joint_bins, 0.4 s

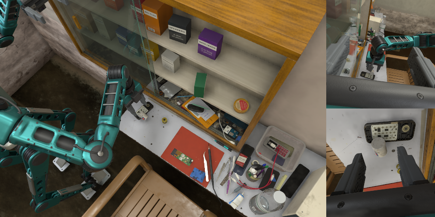R joints 29 52 -41 105 -134 100 -57, 407 -339 74, 1 -22 -98, 100 4 0, 52. L joints 36 18 -23 119 -91 63 -24, 402 -30 420, 9 -99 -7, -100 -9 3, 94. Torso joints 139. Camera 182 -783 960, 29 36 -89, 66 -75 -9

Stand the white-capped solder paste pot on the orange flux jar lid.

122 126 121 116 119 112 122 141 128 128 128 128 128 128 128 255 128
